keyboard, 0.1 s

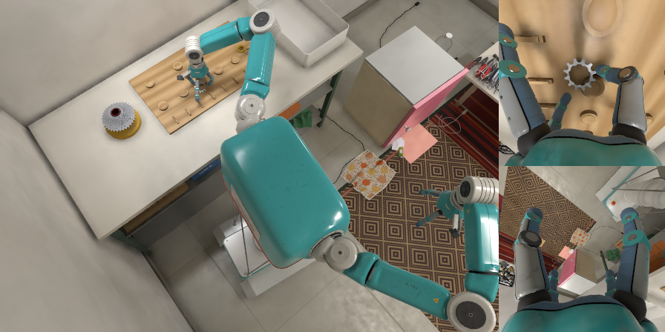R 552 1050 268, 0 100 0, -49 0 87, 126, tips 0 -73 123, 72 0 123, 0 72 123, -72 0 123. L -230 1293 913, -1 100 -2, -100 -1 9, 56, tips 0 35 123, 96 0 108, 0 -34 123, -96 0 108. Base. Camera 1332, -1 93 37, 100 1 0

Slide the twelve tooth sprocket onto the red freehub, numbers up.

L> a1 f1 s3 q1 z8
